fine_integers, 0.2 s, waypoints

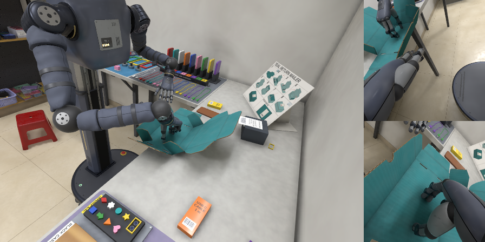R 463 -14 867, 1 0 -100, -11 99 0, 56, tips 15 12 124, 24 84 125, 6 83 125, -10 41 64, -21 39 58. L 224 243 872, -18 -15 -97, -60 80 -1, 30, tips 55 -104 74, 27 -144 96, 5 -154 102, -17 -145 98, -40 -123 86. Base. Camera 818 -591 1414, -38 74 -56, 85 52 12
46276,-1441,86708,-1722,31276,46,5615,1500,1214,12413,2358,8368,12528,591,8289,12482,-952,4055,6409,-2096,3912,5792,22420,24273,87189,9158,-27708,1192,2978,5505,-10386,7420,2681,-14376,9649,457,-15351,10175,-1727,-14456,9770,-3968,-12292,8557,0,0,0

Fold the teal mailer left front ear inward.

46249,-1716,85611,-1748,31361,40,5831,1500,1014,12413,2388,8292,12534,591,8372,12477,-954,4056,6528,-2103,3912,5859,29047,22845,87474,8026,-26729,1287,3005,5634,-10320,7440,2716,-14355,9616,445,-15317,10174,-1762,-14431,9768,-3971,-12332,8548,-4,-1,8
